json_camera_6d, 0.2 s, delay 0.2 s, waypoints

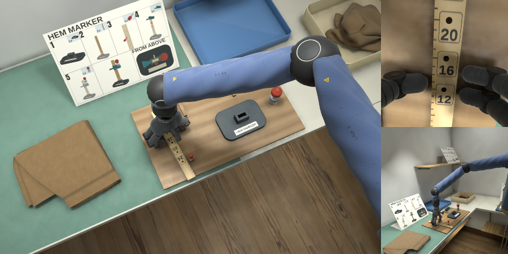R -81 33 1532, 0 38 92, -88 44 -19, 40, tips 0 -32 159, 15 30 160, -15 30 160. Base. Camera 1441, 0 -38 -92
{"arm": {"position": [-0.081, 0.033, 1.532], "rotation": [0.476, 0.814, -0.334, -0.880, 0.438, -0.186], "gripper": 0.040, "thumb": [0.000, -0.032, 0.159], "index": [0.015, 0.030, 0.160], "middle": [-0.015, 0.030, 0.160]}, "base": [0.000, 0.000, 0.000]}

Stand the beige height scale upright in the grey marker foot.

{"arm": {"position": [-0.081, 0.033, 1.532], "rotation": [0.468, 0.814, -0.343, -0.884, 0.430, -0.185], "gripper": 0.027, "thumb": [0.000, -0.022, 0.156], "index": [0.015, 0.023, 0.158], "middle": [-0.015, 0.023, 0.158]}, "base": [0.000, 0.000, 0.001]}
